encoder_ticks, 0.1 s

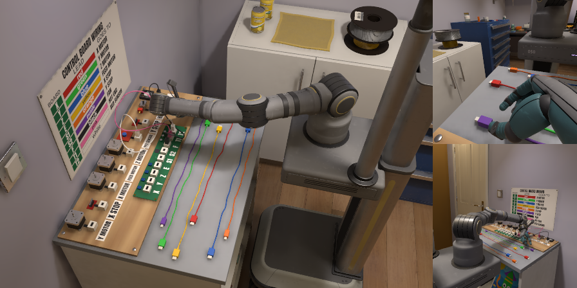R joints -37 87 -69 52 -152 -107 3, 485 -46 899, 0 -72 -70, -100 0 0, 12, tips 12 22 104, 12 56 105, 5 37 62. Torso joints 571. Base. Camera 163 1054 1960, 17 -66 -74, -97 -24 0
1630,3043,1267,2639,320,825,2077,12,12,22,104,12,56,105,5,37,62,571,0,0,2048

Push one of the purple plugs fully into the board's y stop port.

1625,3044,1263,2646,321,828,2073,12,12,22,104,12,57,105,5,37,62,568,0,0,2048
